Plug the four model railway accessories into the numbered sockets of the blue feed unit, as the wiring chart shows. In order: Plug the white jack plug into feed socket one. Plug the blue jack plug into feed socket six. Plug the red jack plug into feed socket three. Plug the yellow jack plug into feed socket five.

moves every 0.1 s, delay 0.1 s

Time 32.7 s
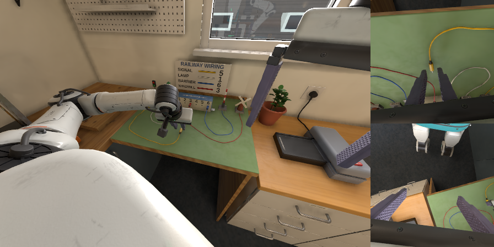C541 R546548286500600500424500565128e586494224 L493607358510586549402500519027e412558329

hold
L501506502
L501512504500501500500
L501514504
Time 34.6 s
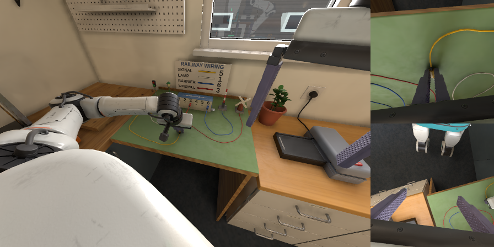C541 R546548286500600500424500565128e586494224 L493613359510587549402500520011e411560329

L507476506
L512475513
L519480521500501500500
L526488526500502500500
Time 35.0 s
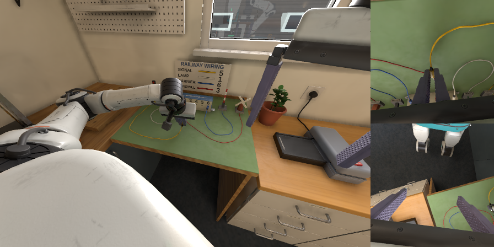C541 R546548286500600500424500565128e586494224 L497603363510587549402500520011e415559331

L531494531500503500500
L534498535501504500500
L534501537501504500500
L532503537501503499500
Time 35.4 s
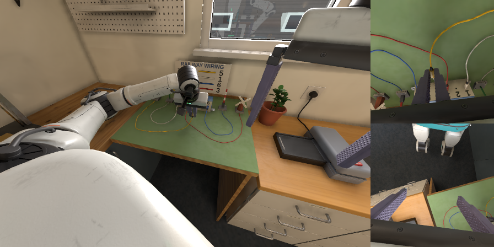C541 R546548286500600500424500565128e586494224 L511601377512587547403500525011e429561336

L524507534
L515510529
L509508523
L506505518
